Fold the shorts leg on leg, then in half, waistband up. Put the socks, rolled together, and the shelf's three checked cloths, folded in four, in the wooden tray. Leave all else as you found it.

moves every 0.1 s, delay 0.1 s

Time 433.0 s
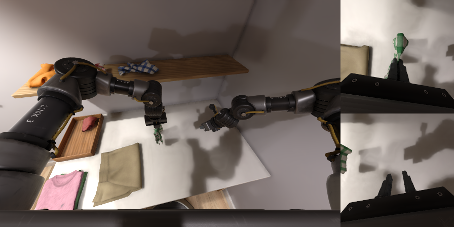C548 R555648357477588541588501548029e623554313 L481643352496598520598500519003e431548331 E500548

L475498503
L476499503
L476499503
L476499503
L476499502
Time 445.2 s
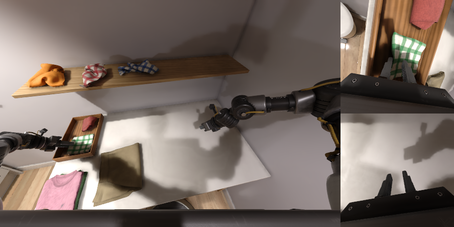C548 R555648356477588541588501548029e623554313 L336677340541585533586452516026e360584281 E500548

L490483494501499505503
L493482495502499506500
L497482495501499506500
L501482496500499506500
L505482497500499507500
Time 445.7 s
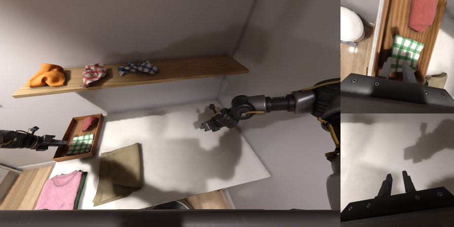C548 R555648357477588541588501548029e623554313 L333668338531588536591461517029e352570273 E500548

L508482498500499507500
L510482499500500507500
L511482499499500507500
L512483498499500507500
L512484499500500507500
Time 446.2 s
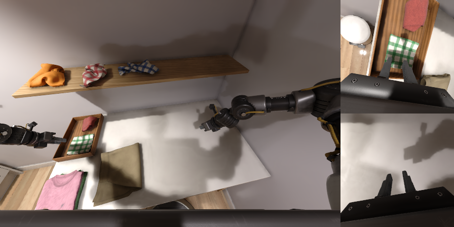C548 R555648357477588541588501548029e623554313 L337659337518592536595474519029e347560264 E500548

L512485499500500507500
L513486499500500507500
L514487498500500507500
L515488498500500507500
L515488499500500507500
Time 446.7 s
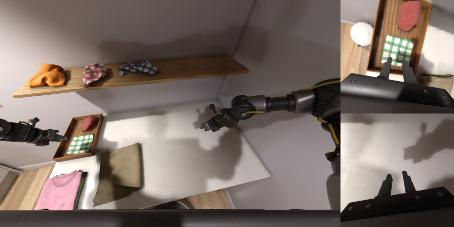C548 R555648357477588541588501548029e623554313 L345650336504593536598489519029e345555256 E500548

L516489499500500507500
L516489499501500507500
L513493499500500505500
L510495499500500504500
hold
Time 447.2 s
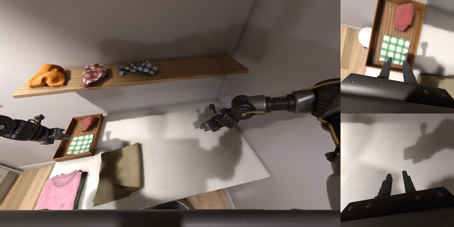C548 R555648357477588541588501548029e623554313 L352646335493593537598500519029e344554255 E500548

hold
L500500500
hold
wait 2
R495494503501501500500 L508495501
R488486508 L516490503501501500500
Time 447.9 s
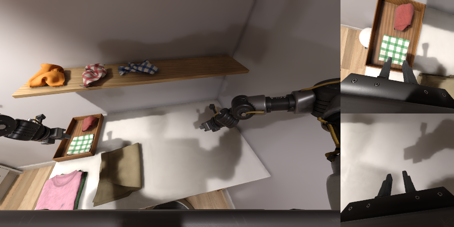C548 R555648357477588541588500548029e622553314 L353645335493593537598500519029e344554255 E500548

R482477512501502500500 L524484505502502500500
R480473514501503500500 L528481505502503500500
R479470514501503500500 L529479505502503501500
R480468513501502501500 L529477506502503501500
R483468511501502501500 L528475506502504500500
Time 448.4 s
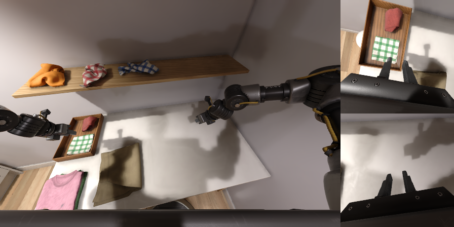C548 R546636363478587544590500544029e615546319 L365637338494591540599500515029e345553257 E500548

R485467509501502500500e484475505 L526475505502504500500e503488510
R486465507502501500500e485473503 L525474505503503500500
R487464506503501501500e492474499 L522472506503502500500
R489462505503500502500 L521471505502502500500
R491462504502500501500 L521469506502502500500
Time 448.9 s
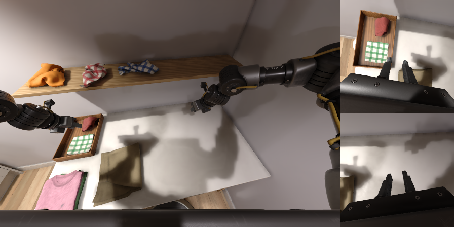C548 R537615368478585548591500542029e607531320 L380621341496589546600500509029e347547263 E500548

R491461503502500501500 L521468506503502500500
R491461503503500501497 L520468506503502500500
R490461504503500501500 L518467506502503500500
R490463505502500501500 L517467507502503500500
R489463507502500501500e491477494 L518467507503502500500
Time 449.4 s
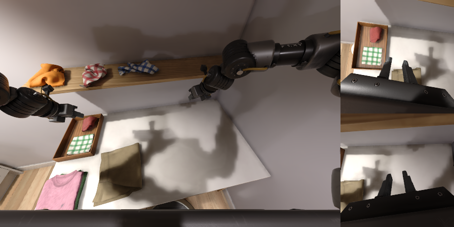C548 R532595370476582552591500542026e604519317 L391604344498587550600500504029e349540269 E500548

R487464508503499501500e490478494 L519468507503502501500e508476512
R485464510503499501500e489480495 L518467508503502501500e510469510
R485464513503499502500e488483496 L517467509503501500500e511469508
R483464516504499502500 L516467511503501500500e511471507
R482466518504499502500 L515467513503501500497e512471506
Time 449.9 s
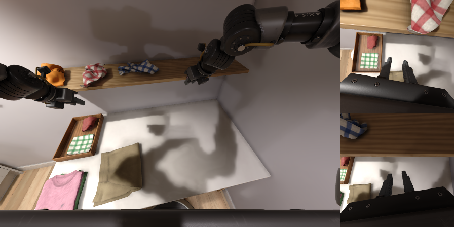C548 R524575376473579555590500543026e598508315 L400586349499583555600500502029e354525274 E500548

R480468520504499501500 L515466515503501500500e513473507
R479473521503499501500 L514468516503501500500e512478508
R477479522503498502500 L513470518504502500500e512482508
R477486522503498502500 L513472519504502500500
R475491523 L512475522504501500500
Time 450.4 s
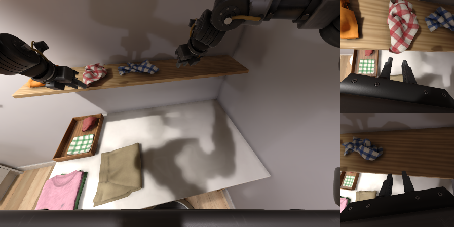C548 R513561387470575559589500546026e586505316 L408569357501580560600500499026e361513278 E500548

R473492525502499501500 L511477525504500500500
R471494526502498501500 L509480529504500500500
R472495526502499501500 L508482531504500500500
R476497522502499500500 L506486526503500500500
R483498516502499500500 L504490519503500500500
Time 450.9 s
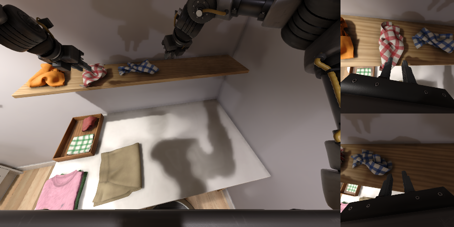C548 R498557400467573560588500548026e568507320 L413557372501576565600500498026e369508286 E500548

R492499507 L502495509
R498499501
L501499499
hold
L501500501
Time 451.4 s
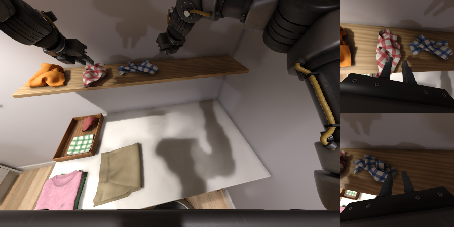C548 R495557403467572561587500548026e565508321 L414556376501574567600500498026e370508287 E500548

L505501503499498499500
L510501506498496499497
L517501509498494500500e523487516
L521502511497492500500
L521504512497491500500
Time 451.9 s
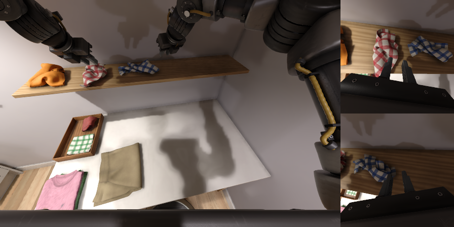C548 R495557403467572561588499548026e565508320 L419556379497576565600499505023e379504294 E500548

L520505513497491500500e533488520
R499500500 L517506513497491500500e533489519
L516506513497491500500e532493518
L516508512497492499500e532494516
L515509512497492499497e532493514
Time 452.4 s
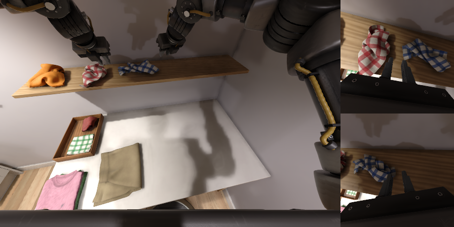C548 R495557403467572561588500548026e565508320 L429560386487580558598500522023e397499304 E500548

L514510513497493499500e530497515
L513512513497493499500
L511516513497493499500
L510517513497494499500
L507515510498495499500
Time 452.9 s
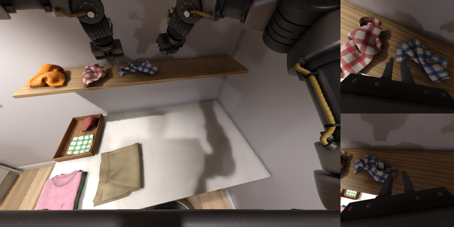C548 R495557403467572561588500548026e565508321 L435566392482583552594499534020e409500311 E500548

L505511507499497500500
L502505503
L500501500500499500500
hold
hold
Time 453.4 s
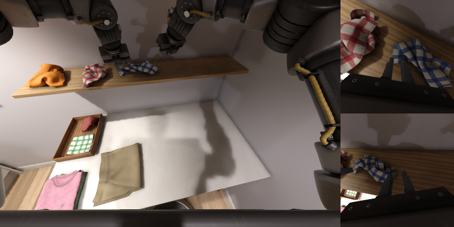C548 R495557403467572561588500548026e565508320 L437571395479585549592500539020e414503315 E500548

L500503501
L500507502
L499510503
L499512503500501500500
L499513503
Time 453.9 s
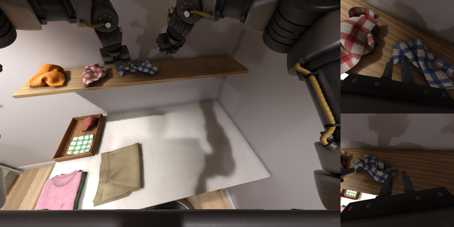C548 R495557403467572561588500548026e565508320 L437574396479585549592500539020e414506316 E500548

L499513503
L499510502
L500507501
L500503501
hold
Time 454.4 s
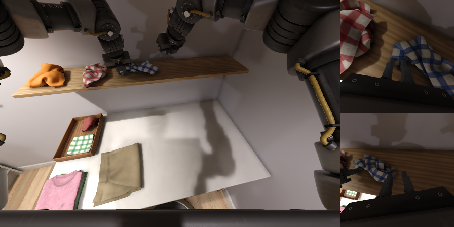C548 R495557403467572561588500548026e565508320 L437579398480585549592500539020e413509317 E500548

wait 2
L500501500
L500502500
hold
L499502501499500500500
L499503501
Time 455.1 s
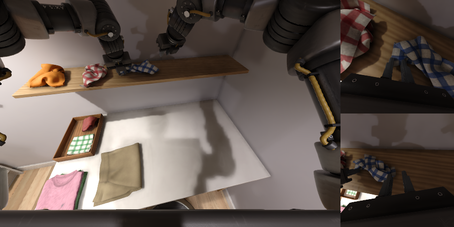C548 R495557403467572561588500548026e565508321 L437579398480585549592500539020e413509318 E500548

hold
L500503501500500500497
hold
hold
L500503501500500500497
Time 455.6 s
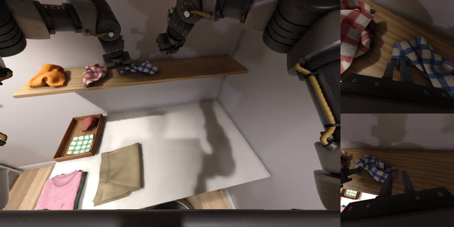C548 R495557403467572561587500548026e565508321 L437579398479585549592500539017e414509318 E500548

L500504501
L500504501499500500497
hold
L500503501500500499497
L500504501
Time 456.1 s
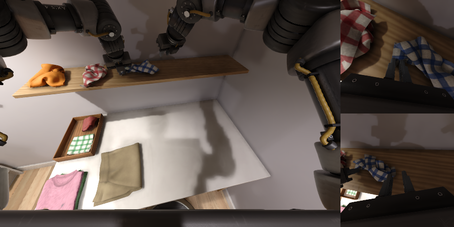C548 R495557403467572561588500548026e565508321 L436579398479585549592500539007e414509318 E500548

L500504501500500500497
L501504501499500500500
hold
hold
L500504501
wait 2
L500498499500502500497
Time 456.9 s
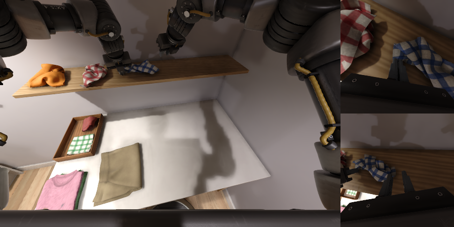C548 R495557403467572561588500548026e565508321 L436579398479585549592500539002e414509318 E500548

L500495497500504500500
L499492494500506500500
L498491491500507499504
L497492488500508499500
L496494487499508500500
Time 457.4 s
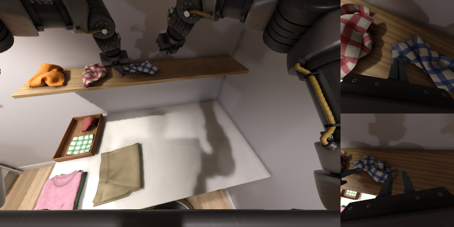C548 R495557403467572561587500548026e565508320 L436576395484585551595500530002e407506314 E500548

L496496487499509500500
L496497488500509500500
L494498486500509500500
L492499484500509500500
L491499484500509500500
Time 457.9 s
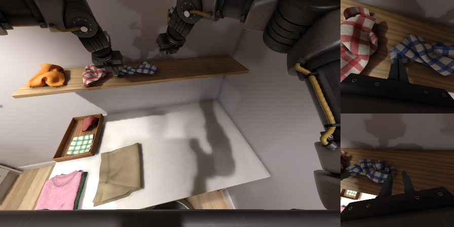C548 R495557403467572561587500548026e565508320 L433574388492585552599500514002e395505307 E500548

L491499484500509500500
L493499486500507500500
L495500490499505499500
hold
L500500499500501500500
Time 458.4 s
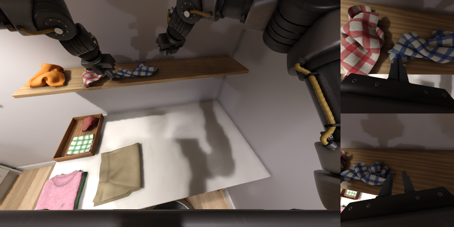C548 R495557403467572561587500548026e565508321 L429574381500585552600499502002e387506302 E500548

hold
hold
hold
R502500500 L501499500 B500500501
R503500500 L502500501 B500500503
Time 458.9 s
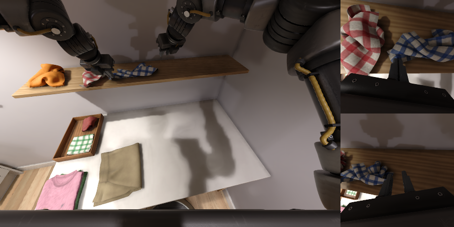C548 R495557403467572561587500548026e565508321 L430574381500585553600500501002e387506302 E500548

R503500500500501500500 L503500501500501500500 B500500505
R504500500 L504500502 B500500508
R505500499500501500500 L505499502500501500500 B500500510
R508500499500501500500 L507500503500501500500 B500500512
R511499500500502500500 L510500504500502500500 B500500514
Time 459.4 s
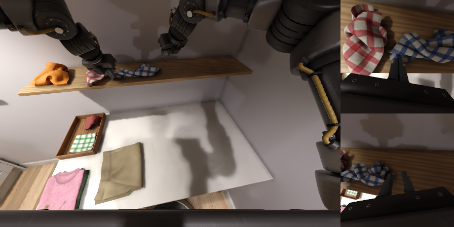C548 R498557403468572561588500547026e568508320 L432574382500585553600500500002e389506304 E500548

R515499501500503500500 L513500505500502500500 B500500515
R517500500500503500500 L516499506500503500500 B500500517
R519501499500503500500 L517500507500503500500e513496506 B500500518
R522500500500503500500 L518500507500503500500 B500500520
R523499499500503500500 L521499507500504500500 B500500521
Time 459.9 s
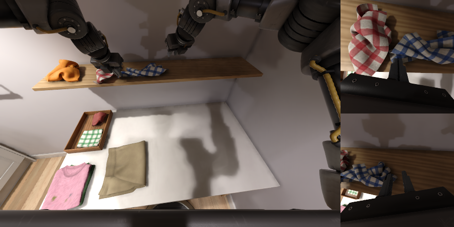C548 R507557403471572563591499542026e575507320 L440574386503585552600500495002e395505307 E500548

R524499498500503500500 L523500507500504500500 B500500522
R525500498500504500500 L523500508501504500500 B500500522
R527500498500505500500 L525500508501504500500 B500500523
R528500498499505500500 L526500507500504500500 B500500524
R529500497499504500500 L527500507500505500500 B500500524
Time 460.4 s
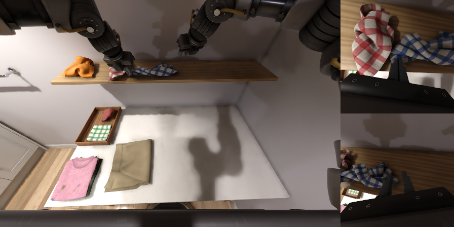C548 R520557402475572565593500536026e584507318 L452574389506585552599500488002e403505312 E500548

R529500496500504500500 L527499507500505500500 B500500524
R530500496500505500500 L528499507500505499500 B500500524
R530500495500505500500 L528500506500505500500 B500500523
R530500495500505500500e520497491 L528500505500505500500 B500500523
R529500494500504500500 L528500505501505500500 B500500522
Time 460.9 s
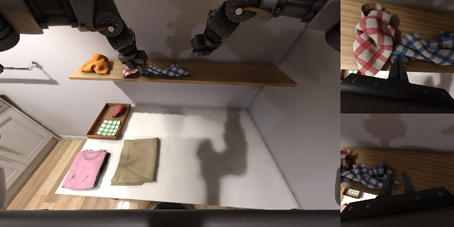C548 R536557400481572567596500528026e596507314 L467574393511585551598500479002e414506317 E500548

R528500493500504500500 L527499505501504500500 B500500522
R527500493500505500500 L527499504500504500500e522499504 B500500521
R526500494500505500500 L526500503500504500500e521499503 B500500519
R525500494500504500500 L525500503500504500500 B500500517
R524500493499503500500 L524500503500504500500 B500500516
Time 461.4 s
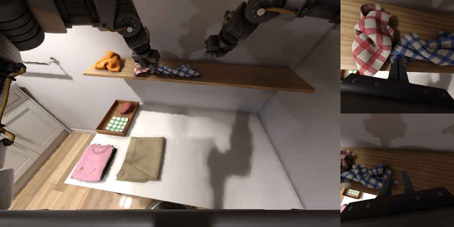C548 R552557397487571569598500519026e608506309 L483574396515585550596500471002e427506319 E500548

R522499493499503500500 L522500502500504500500 B500500515
R519500494500503500500 L519500501500503499500 B500500513
R517500494500503500500 L517500501500503499500 B500500511
R515500495500503500500 L516499501500503500500 B500500509
R513500495500503500500 L514499500 B500500507
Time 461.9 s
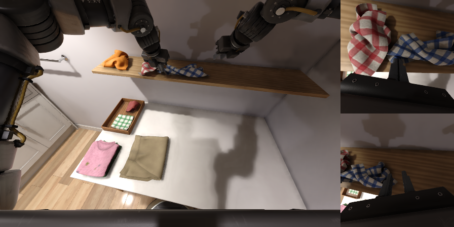C548 R562557394490572569599500514026e614507305 L492574396519585549594499465002e434508321 E500548

R512500496 L512500500500502500500 B500500505
R509499497500501500500 L509500500
R507500497500501500500 L507500500500501500500
R505500498 L505500500500501500500
R504500498500501499500 L504500500
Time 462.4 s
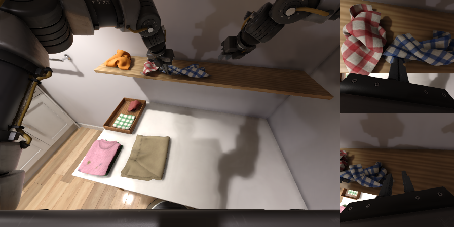C548 R567557392492572569599500511026e618508303 L498574397520585548593500463002e439508321 E500548

hold
hold
hold
R494500501499499500497 L499499500500502500500
R487500503 L499499500500505500500
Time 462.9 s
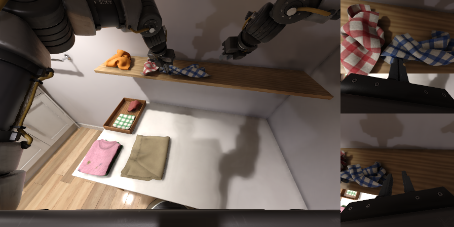C548 R567557392493572569599500511026e617507304 L498574397520585548592500461002e439508321 E500548

R480500506498498500500 L497498500500508500500
R475501508497497499500 L496498500500510500500
R473501508497496499500 L495498500500510500500
R473501508497497500500 L496498499500511499500
R475501508497497500500 L497498499500511499500
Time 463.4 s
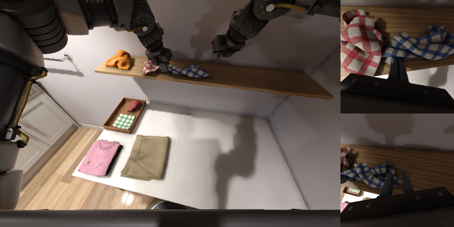C548 R556557395490575565599499515023e609506308 L497573397527585545585500448002e435508321 E500548

R476501508497497499500 L498498499500510500500
R476501508497497499500 L497499499500510500500
R475501509497497500500 L497499499500510500500
R475502509497497500500 L496499499500510500500
R476504509497496499500 L497499499501511500500
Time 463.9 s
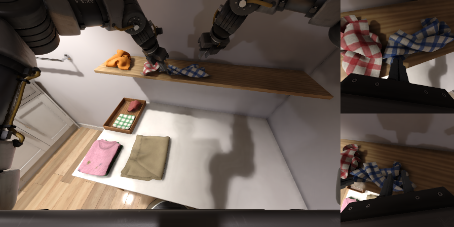C548 R542558400487579560598500521023e595506314 L496572396536585539574500432002e430509321 E500548

R477505509497497499500 L497499499500511500500
R477506510497497499500 L497499498500510500500
R477507510498497499500 L497499498500510500500
R477508510498497499500 L497500498500510500500
R476509510497497499500 L497499499500510500500
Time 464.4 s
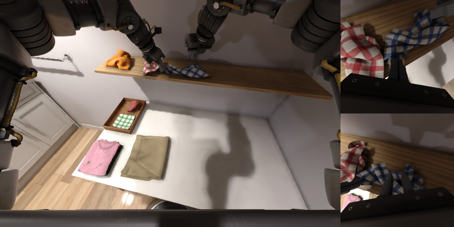C548 R529562405485583554596500527023e580508319 L494572395543585531559500419002e427509321 E500548

R478509510497497499500 L497499499500510500500
R483507508 L498500498500508500500
R489505505500499500500 L499500499500505500500
R495503502500499500500 L500499499500503500500
hold
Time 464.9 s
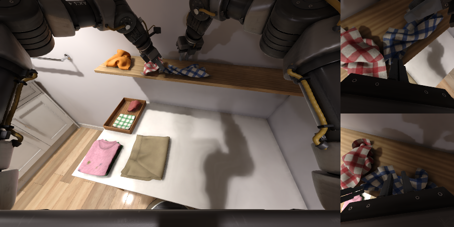C548 R520566409484585550595500531023e565512322 L493572395547585525547500412002e427510321 E500548

L501500499
hold
hold
hold
hold
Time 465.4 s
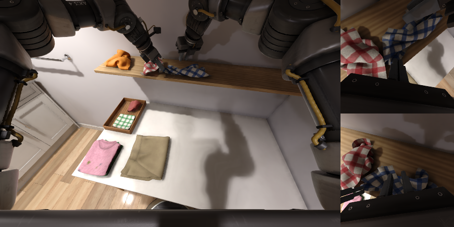C548 R520566409484585551595500531023e565512322 L493572395547585525547500412002e427510321 E500548

R500499500
L499500499
R499500500 L499500500
hold
hold
R497501502499499500500
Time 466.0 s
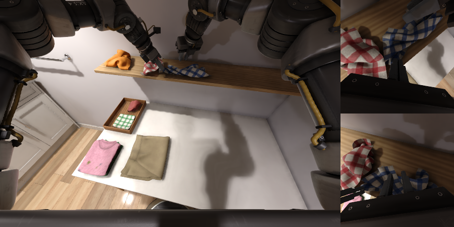C548 R520566409484585551595500531023e564512322 L493572395547585525547500412002e427510321 E500548

R493502503
R488504504499498500500
R486506505499498500497
R487508506499497499500
R489509505499497499500
